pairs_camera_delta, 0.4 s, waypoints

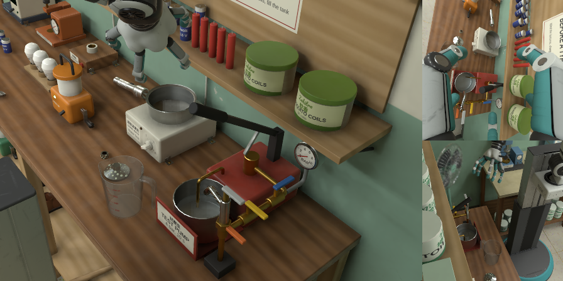R -114 -194 997, 1 13 99, 100 -1 -1, 131, tips 0 -74 147, 69 -23 147, 43 59 147, -43 59 147, -69 -23 147. Camera 1076, 5 -78 -63

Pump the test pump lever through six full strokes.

position x=+36 y=+3 z=+29 rotation rx=-8.2 ry=+14.8 rz=+23.2 grip=-29 thumb thumb_x=+0 thumb_y=+10 thumb_z=+0 index index_x=-17 index_y=+5 index_z=+0 middle middle_x=-11 middle_y=-15 middle_z=+0 ring ring_x=+11 ring_y=-15 ring_z=+0 little little_x=+17 little_y=+5 little_z=+0
